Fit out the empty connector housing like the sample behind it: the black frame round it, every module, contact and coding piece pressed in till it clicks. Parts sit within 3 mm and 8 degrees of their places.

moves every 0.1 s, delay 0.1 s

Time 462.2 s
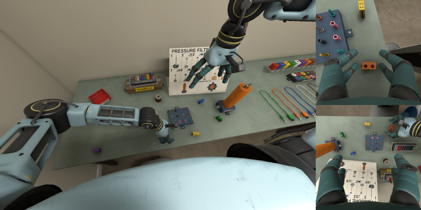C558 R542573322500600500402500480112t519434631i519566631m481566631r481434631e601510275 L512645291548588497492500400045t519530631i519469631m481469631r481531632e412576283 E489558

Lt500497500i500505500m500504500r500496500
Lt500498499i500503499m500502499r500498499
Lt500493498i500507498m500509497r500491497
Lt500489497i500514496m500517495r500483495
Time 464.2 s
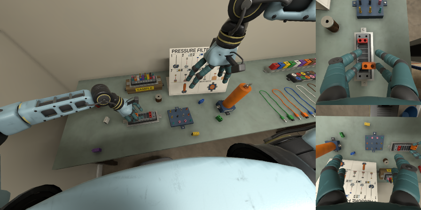C558 R542573322500600500402500480112t519434631i519566631m481566631r481434631e602510275 L468629314548587507515500401028t519522631i519478631m481476632r481524632e383563264 E489558

hold
L496501501500499500500m500510497
Lr500490497
Lm500511497r500489497
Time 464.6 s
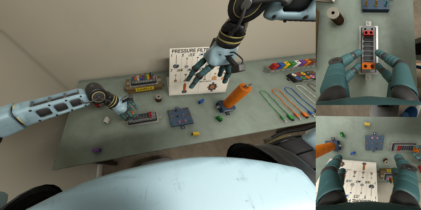C558 R542573322500600500402500480112t519434631i519566631m481566631r481434631e602510275 L462630317547588508517500401028t519522631i519478631m481476631r481524631e381563262 E489558

hold
Lm500512497
Lr500488497
hold
L501499499m500513496
Lr500487496
Lm500514496
hold
Lm500514496r500486496
Lm500515496
L500501498501500500500
L499504496506500496500r500485496
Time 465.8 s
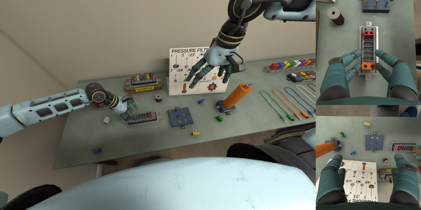C558 R542573322500600500402500480112t519434631i519566631m481566631r481434631e602510275 L463630317547588508518500402028t519522631i519478631m481476631r481524631e381563262 E489558

L497508494512500492500m500516495
L495510493516500489500
L495510492516500488500r500484495
L496508493512500491500m500517495
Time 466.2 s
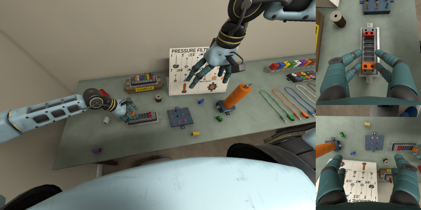C558 R542573322500600500402500480112t519434631i519566631m481566631r481434631e602510274 L462632316553583517518508402028t519522631i519478631m481476631r481524631e379565257 E489558

L498506496
Lr500483495
L500502499m500518495
L499501497
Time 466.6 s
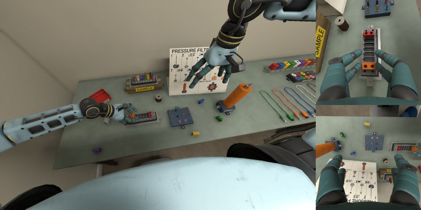C558 R542573322500600500402500480112t519434631i519566631m481566631r481434631e602510275 L461635315559577525519517403028t519522631i519478631m481476631r481524631e377566252 E489558

L498501496500500501500m500518494r500482494e499495501
L501501497498500505500e503495509
L504502500495499510500m500519494
L506503503490499512500r500482494
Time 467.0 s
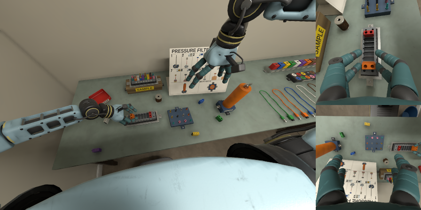C558 R542573322500600500402500480112t519434631i519566631m481566631r481434631e602510275 L461635314557578524518517403028t519522631i519478631m481476631r481523631e377565253 E489558

L506504506486499511500r500482494
L504504506485500508500m500520493r500481494
L503502505487500504500
Lm500521493
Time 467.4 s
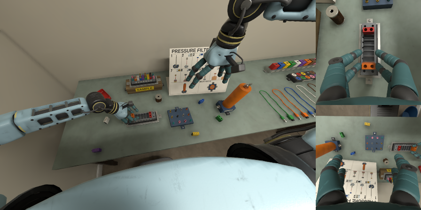C558 R542573322500600500402500480112t519434631i519566631m481566631r481434631e602510275 L462637316548586515518507402028t519522631i519478631m481476631r481523631e380565260 E489558

hold
L500500499m500521493
L500500499r500480494
Lm500522493
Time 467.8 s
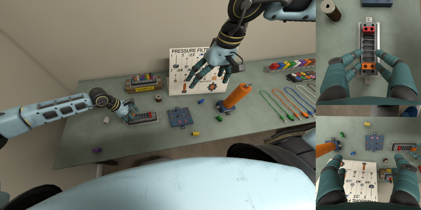C558 R542573322500600500402500480112t519434631i519566631m481566631r481434631e602510275 L463637317547588509517500402028t519522631i519478631m481476631r481523631e382565263 E489558

Lm500522492r500480493
L500501499r500479493
L500503499m500523492
L500505499
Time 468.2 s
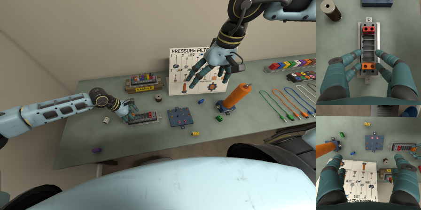C558 R542573322500600500402500480112t519434631i519566631m481566631r481434631e602510275 L463637317547588509517500402028t519522631i519478631m481476631r481524631e382565263 E489558

L500507499
L500507499r500478493
L500506499m500524492r500478492
hold
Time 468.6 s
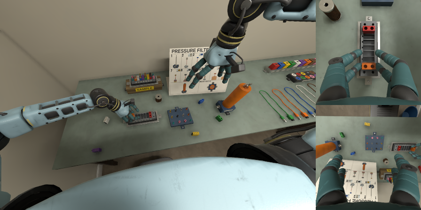C558 R542573322500600500402500480112t519434631i519566631m481566631r481434631e602510275 L463638317547588509517500402028t519522631i519478631m481476631r481524631e383566263 E489558

L500501499r500477492
Lm500524491
hold
Lm500525491
Lr500477491
Lr500476491
hold
Lt500507501i500493500m500519493r500482493
Lt500510500i500490500m500515494r500487494
Lm500513494r500489494
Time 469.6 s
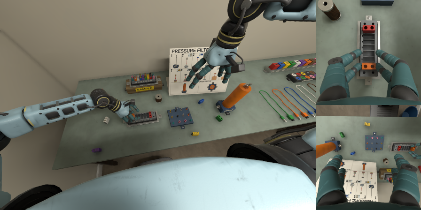C558 R542573322500600500402500480112t519434631i519566631m481566631r481434631e602510275 L463639317547588509517500402038t519528631i519474631m481476631r481524631e383566263 E489558

Lm500512495r500490495
Lm500510496r500491496
Lm500508497r500492498
Li500499500m500507498r500494499
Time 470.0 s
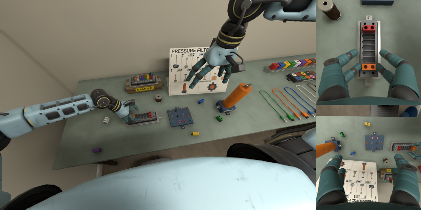C558 R542573322500600500402500480112t519434631i519566631m481566631r481434631e602510275 L463639317547588509517500402047t519532631i519469631m481476630r481524629e383566263 E489558

Lm500506498r500495499
Lm500504499r500496499
Lm500503500r500498500
Lm500502500r500499500
Lm500501500r500500501
Lm500499500r500501501
Lm500498501r500503501
Lm500497501r500503501
L500499499m500496501r500505501
Lm500495501
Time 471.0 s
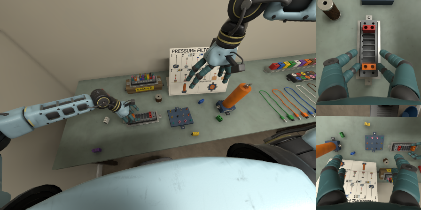C558 R542573322500600500402500480112t519434631i519566631m481566631r481434631e602510275 L463639317547588509517500402048t519532631i519468631m481473631r481528631e383566263 E489558

hold
L500497499m500497500r500502500
L500492499
L501489499499500504500
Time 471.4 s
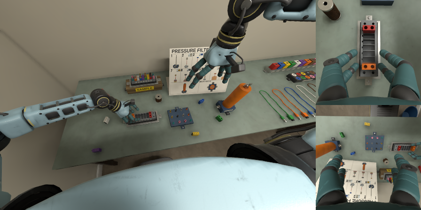C558 R542573322500600500402500480112t519434631i519566631m481566631r481434631e602510275 L463638317547588509517500402048t519532631i519468631m481468631r481531631e383566263 E489558

L502488498497500512500
L503491498496500518500
L504494499497500520500
L503498499498500517500t500490500i500511500m500511500r500489500
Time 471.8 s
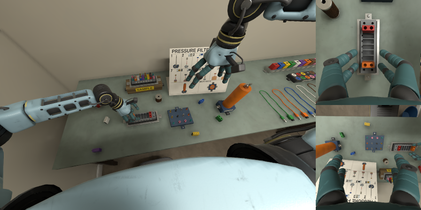C558 R542573322500600500402500480112t519434631i519566631m481566631r481434631e602510275 L463636317534594506517500402048t519532631i519468631m481468631r481532631e386563269 E489558

L502499499499500511500t500488500i500512500m500512500r500488500
Lt500488500i500512500m500512500r500487500
Lt500489500i500513500m500512500r500488500
Lt500497499i500507498m500506498r500493498
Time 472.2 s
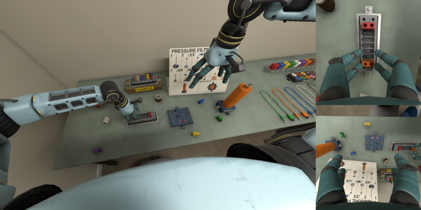C558 R542573322500600500402500480112t519434631i519566631m481566631r481434631e601510274 L463635316525597505517500402024t519520631i519479631m481479631r481520632e389561272 E489558

Lt500486495i500523490m500523491r500477490
Lt500498500i500504499m500504499r500495499
L500500499t500486495i500521490m500520491r500479490
Lt500503503i500493505m500495504r500506504
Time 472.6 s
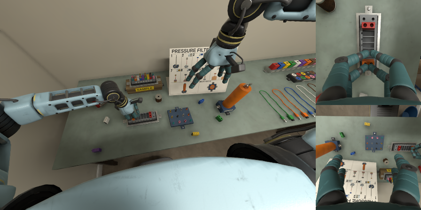C558 R542573322500600500402500480112t519434631i519566631m481566631r481434631e602510275 L463635317524597505517500402000t519510629i519495627m481493628r481506628e389561272 E489558

Lt500495498i500507498m500508497r500492497
L499501499t500504502i500491504m500494503r500507503
L500503499m500495502
L500504499
L500503499t500501501
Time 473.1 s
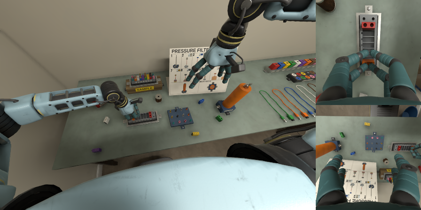C558 R542573322500600500402500480112t519434631i519566631m481566631r481434631e602510275 L463636317524597505517500402004t519511630i519491630m481490630r481509630e389561272 E489558

L499503499
L499504499
L499505499m500498501
L499506499r500502501
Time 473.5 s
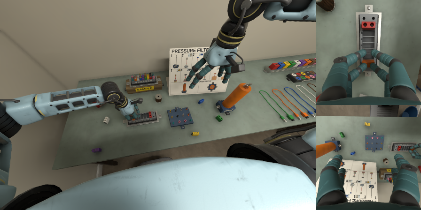C558 R542573322500600500402500480112t519434631i519566631m481566631r481434631e602510275 L463637317524597505517500402009t519512631i519488631m481490630r481511630e389562273 E489558

L499507499m500496502r500503501
L499509499m500495502
L499511499
L499512499m500494503r500504502
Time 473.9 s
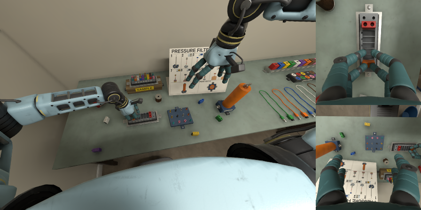C558 R542573323500600500402500480112t519434631i519566631m481566631r481434631e601510275 L463637317524597505518501402009t519512631i519488631m481490630r481511630e389562273 E489558

L499512499m500493503
L498512499m500492504r500505503
Lm500491504
Lr500506504
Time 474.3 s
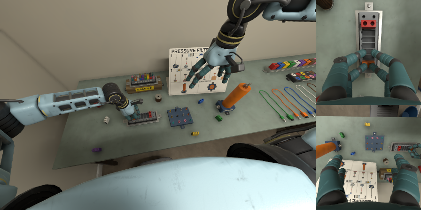C558 R542573323500600500402500480112t519434631i519566631m481566631r481434631e601510276 L463639318524597505518501402009t519512631i519488631m481490630r481510630e390563274 E489558

Lm500490504r500507504
hold
Lm500490504r500508504
L499506499m500489504r500509504
L499502499r500510504
L499498499m500488504
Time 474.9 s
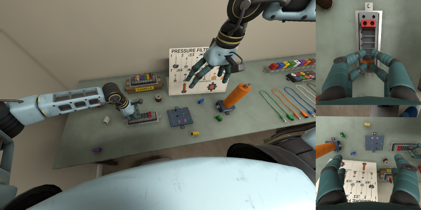C558 R542573323500600500402500480112t519434631i519566631m481566631r481434631e601510276 L463639317524597505518500402009t519512631i519488631m481490630r481509630e390563274 E489558

L499494499500499499500t500505500i500495500m500483504r500516504
L497487499500495499500t500517500i500483500m500468501r500531501
L494482499500489499500t500519500i500481500m500462499r500537499
L487484500501478498500m500481498r500519498
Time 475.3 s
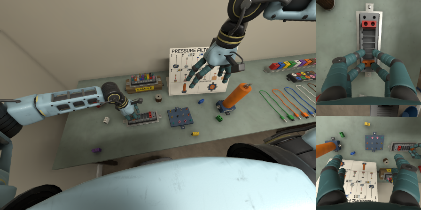C558 R542573322500600500402500480112t519434631i519566631m481566631r481434631e602510274 L463636317524597505520500402027t519522631i519479631m481471633r481527633e389561271 E489558

L480489501501466497500m500500498r500501498e482492482
L474495502502457496500m500509499r500492499
L471498502502453496500m500509500r500492500
L471499501503452497500
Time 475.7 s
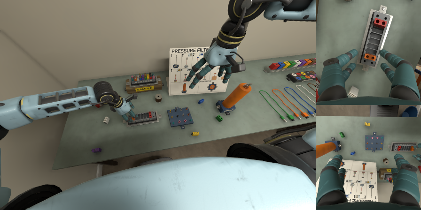C558 R542573322500600500402500480112t519434631i519566631m481566631r481434631e602510275 L457633318524596515554500416048t519532631i519468631m481464631r481535631e383560265 E489558

L470499500503451497500
L470499500504451498500
L470499499504451498500
L470499498505451499500
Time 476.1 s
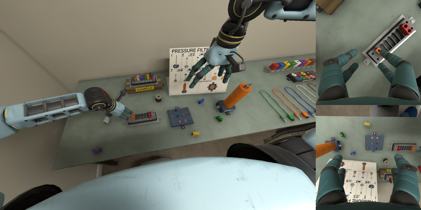C558 R542573322500600500402500480112t519434631i519566631m481566631r481434631e602510275 L448632318516595528587500450048t519532631i519468631m481468631r481532631e379560260 E489558

L470499498505450499500
L470500497505450500500
L471499497505451500500e501504500
L471500496504451501500
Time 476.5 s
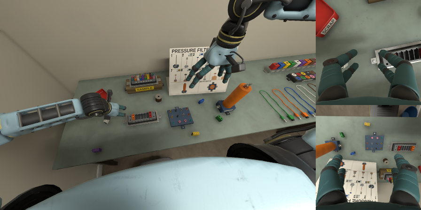C558 R542573322500600500402500480112t519434631i519566631m481566631r481434631e602510275 L438632318499593537600500503048t519532631i519468631m481468631r481532631e377562256 E489558

L471499495504451502500
L471499494504450503500
L472499494504450503500
L473500494503451504500
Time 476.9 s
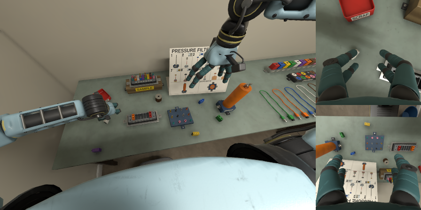C558 R542573322500600500402500480112t519434631i519566631m481566631r481434631e602509275 L427632317475591533580500560048t519532631i519468631m481468631r481532631e379564257 E489558

L474501494502451504500
L476502494502455504500
L480504494501461504500
L485509495501470503500
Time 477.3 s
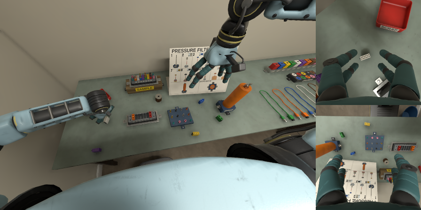C558 R542573322500600500402500480112t519434631i519566631m481566631r481434631e602509275 L418632315458589518539500592048t519532631i519468631m481468631r481532631e381567260 E489558

L489511496500479502500
L494510497500488502500
L497506498500494501500
hold
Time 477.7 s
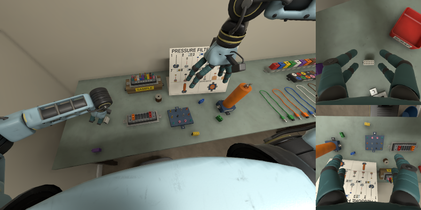C558 R542573322500600500402500480112t519434631i519566631m481566631r481434631e602510275 L414635314453588508516500599048t519532631i519468631m481468631r481532631e383570262 E489558

hold
hold
L499505499500501500500
L498511500
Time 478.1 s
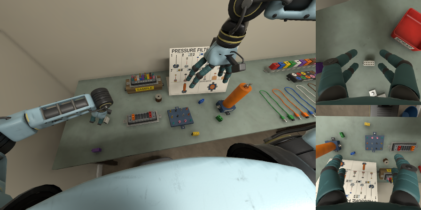C558 R542573322500600500402500480112t519434631i519566631m481566631r481434631e602510275 L414636314453588507515500599048t519532631i519468631m481468631r481532631e383570262 E489558

L498516500
L499518499500501500500
L500517499
L500514499
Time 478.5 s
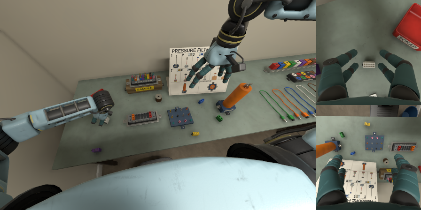C558 R542573322500600500402500480112t519434631i519566631m481566631r481434631e602510275 L414642314453588507516500599048t519532631i519468631m481468631r481532631e384572262 E489558

L500509499
L500506499t500494500i500506500m500505500r500495500
Lt500490500i500510500
Lt500495500i500505500m500505500r500495500
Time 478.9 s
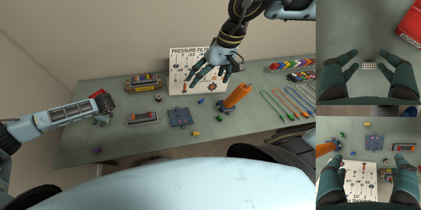C558 R542573322500600500402500480112t519434631i519566631m481566631r481434631e602510275 L414644314453588508517500599040t519527631i519472631m481471631r481529631e384573262 E489558

Lt500495500i500505500m500505500r500495500
Lt500497500i500504500m500505500r500495500
Lt500499500i500502500m500502500r500498500
Lt500493498i500511497m500512497r500488497
